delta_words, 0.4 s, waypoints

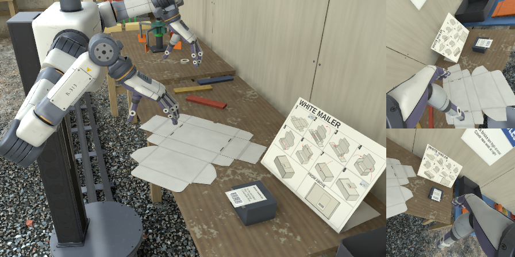R -105 484 857, 0 100 0, 100 0 6, 96, tips 15 -12 123, 21 106 124, 4 106 125, -13 107 122, -28 104 102. L -40 472 1257, -18 98 1, -96 -18 21, 96, tips 15 12 123, 21 -106 124, 4 -106 125, -13 -107 122, -28 -104 102. Base. Camera 883, 0 52 86, 100 -1 0

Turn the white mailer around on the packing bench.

R right 0 L left 11 down 39 away 25 tipnear 7 cw 24 tipleft 10 B500500500
